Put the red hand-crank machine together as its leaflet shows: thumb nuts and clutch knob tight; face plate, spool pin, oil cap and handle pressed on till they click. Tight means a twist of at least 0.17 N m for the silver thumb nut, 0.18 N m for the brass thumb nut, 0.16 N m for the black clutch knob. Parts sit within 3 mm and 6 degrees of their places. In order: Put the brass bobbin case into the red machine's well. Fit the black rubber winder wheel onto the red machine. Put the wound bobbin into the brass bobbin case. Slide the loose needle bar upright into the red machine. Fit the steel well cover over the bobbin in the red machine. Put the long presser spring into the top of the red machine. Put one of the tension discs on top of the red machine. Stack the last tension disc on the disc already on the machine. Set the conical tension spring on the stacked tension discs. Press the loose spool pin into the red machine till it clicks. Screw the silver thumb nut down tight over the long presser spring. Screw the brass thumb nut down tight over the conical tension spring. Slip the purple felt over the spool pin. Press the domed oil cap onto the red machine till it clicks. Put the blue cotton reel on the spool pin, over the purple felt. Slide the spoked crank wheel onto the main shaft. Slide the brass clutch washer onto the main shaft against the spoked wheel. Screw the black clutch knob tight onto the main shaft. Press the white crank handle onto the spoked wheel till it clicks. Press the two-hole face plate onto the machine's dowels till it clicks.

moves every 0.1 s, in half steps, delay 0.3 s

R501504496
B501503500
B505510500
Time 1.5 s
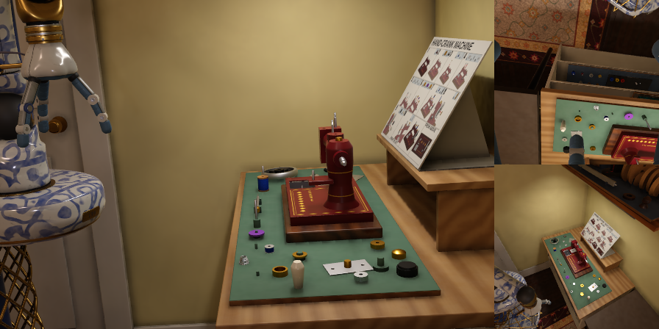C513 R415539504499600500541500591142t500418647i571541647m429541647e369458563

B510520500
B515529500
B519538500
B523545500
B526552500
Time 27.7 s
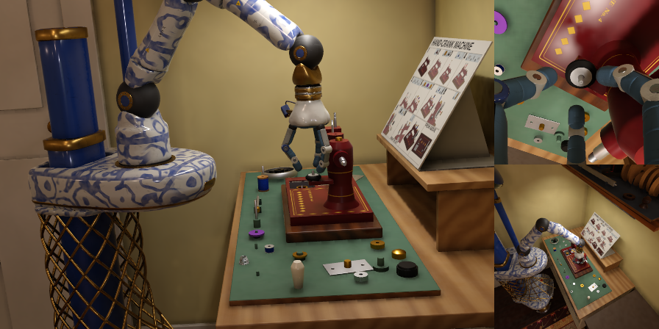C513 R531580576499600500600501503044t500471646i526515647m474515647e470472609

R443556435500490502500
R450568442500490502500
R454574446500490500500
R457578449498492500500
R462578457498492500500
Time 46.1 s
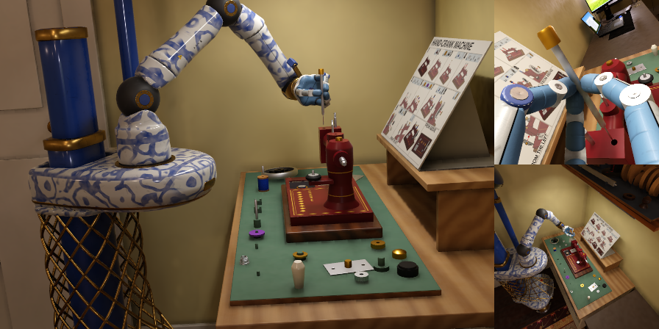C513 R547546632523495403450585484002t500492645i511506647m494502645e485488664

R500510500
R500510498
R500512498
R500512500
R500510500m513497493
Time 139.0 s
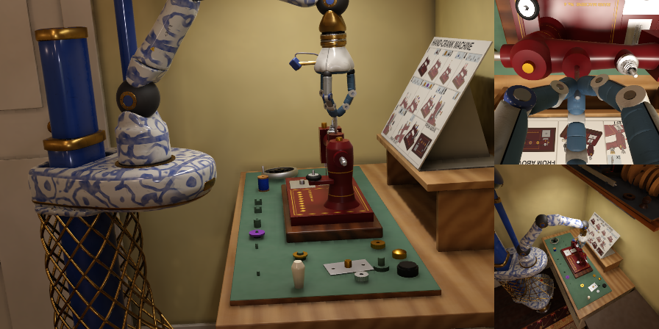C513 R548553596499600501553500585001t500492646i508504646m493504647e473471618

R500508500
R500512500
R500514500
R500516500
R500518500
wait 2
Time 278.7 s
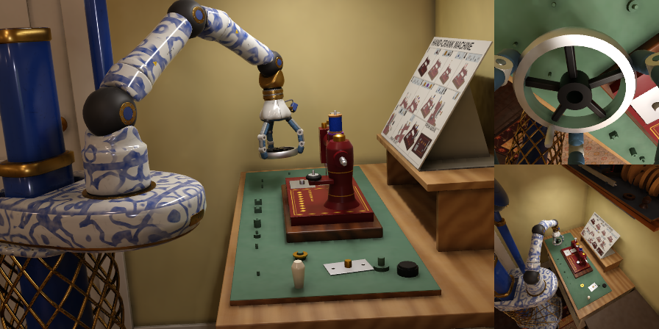C513 R518590667504600492531492405109t500436647i553531647m445531646e464493614

Ri463478494 B506483498
hold
hold
hold
hold
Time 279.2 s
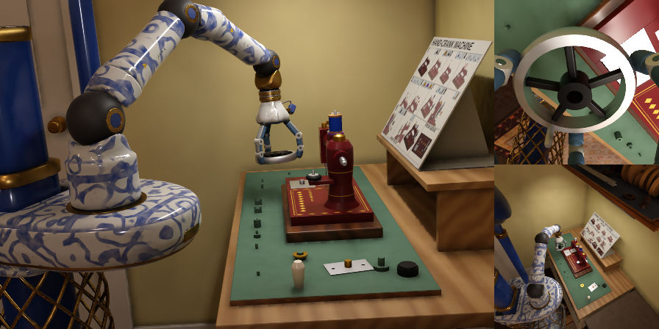C513 R516589646505600493531492405109t500436647i553531647m445531646e463495596

hold
hold
hold
hold
R495484464514490500500
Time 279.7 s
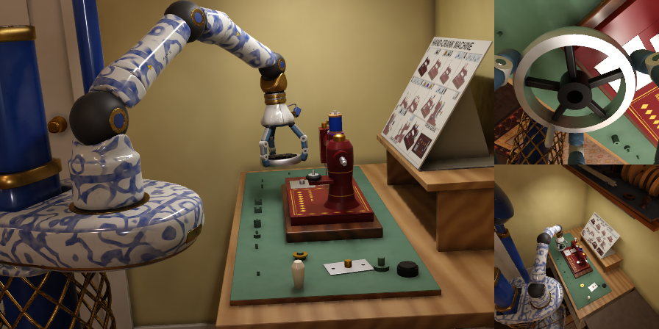C513 R518591647504600493531492405109t500436647i553530647m445531647e465496597

R488468425526480498500
R482458400534474497500
R484458397536472497500
R487462395536470495500
R489464392535470493500
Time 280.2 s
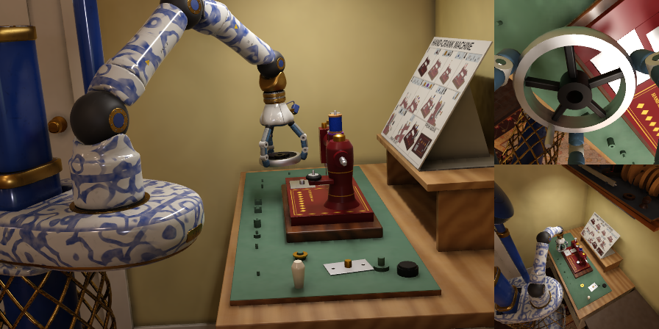C513 R517588641505600502538500407109t500436647i553530647m445531647e463486589

R491466390537472491500
R493470390537472491500
R499474389537472489500
R501478391539472487500
R505482390540474484500
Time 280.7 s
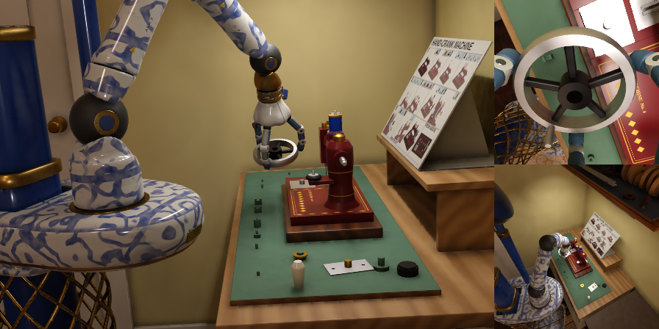C513 R513578614506593537561526425109t500436647i553530647m445531646e461466555

R511486391540476480500
R519492392539476478500
R523500392539478478500
R532508393539480478500
R536512396537482479500
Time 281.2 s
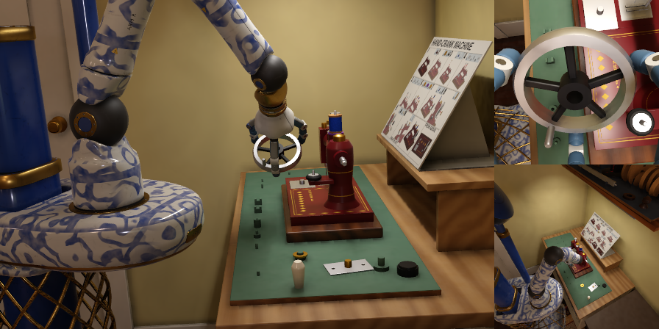C513 R513572586506574567581536453109t500436647i553530647m445531646e460464529

R540518397537484477500m540478494
R543518401539486474500
R557518415542488470500
R574516437544490468500
R589512475542492468500
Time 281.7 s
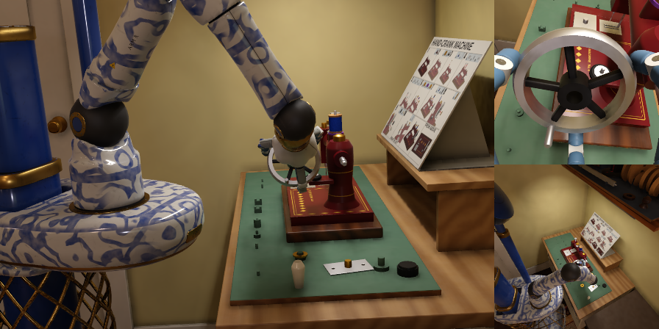C513 R522573559504546589594528481109t500436647i552530647m445531646e472479504

R594508509539496472500
R573504534528498480500
R548500538518500487500
R522498527509502493500
hold
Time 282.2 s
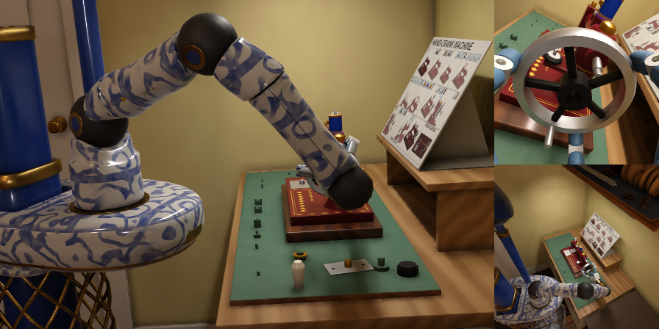C513 R541576547502509600600506497109t500436647i552530647m445531647e486510486

R501498504
hold
hold
hold
R498500502
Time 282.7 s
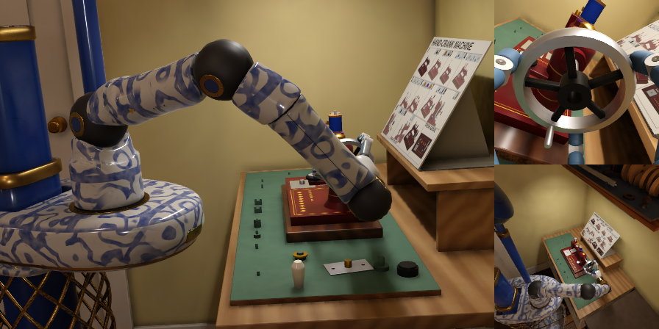C513 R548576552503501600600500497109t500436647i552531647m445531646e490517487

R499498504
hold
hold
R500500500
hold
R498502500t499530498i465477494m541478493
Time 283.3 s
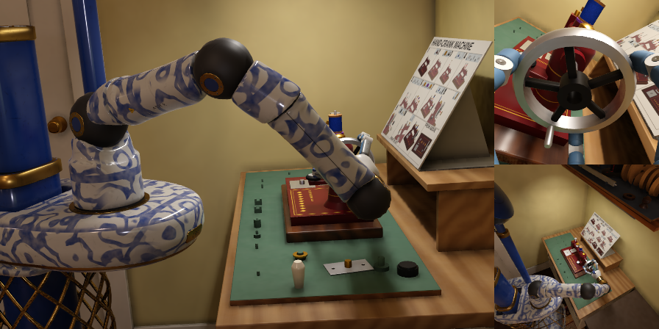C513 R548576553503501600600500497109t500436647i552531647m445531646e489517487

R496506503502500502500
R495506507
R497502508
R499500510
R499500510
R500500512
R499500510
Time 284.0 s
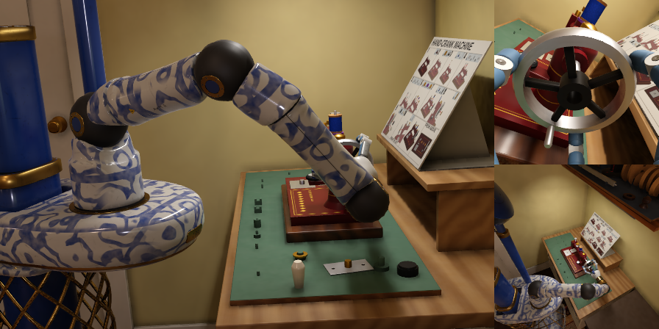C513 R547576554503500600600500497109t500436647i553530647m445531646e490518487

R499500510
R499500510
R499498510
R499500510
R499500510
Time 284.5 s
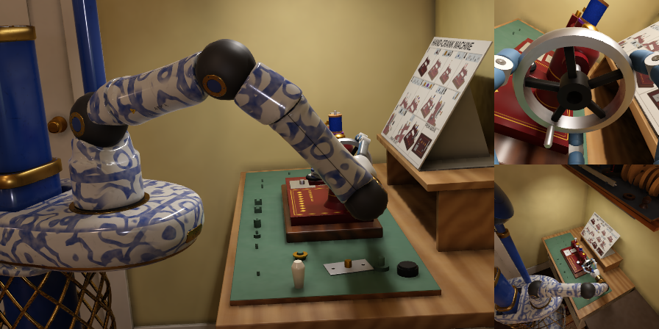C513 R547577557503500600600500497109t500436647i553530647m445531646e490517488

R500500512
R500500512
R499500510
R499500510
R499500510
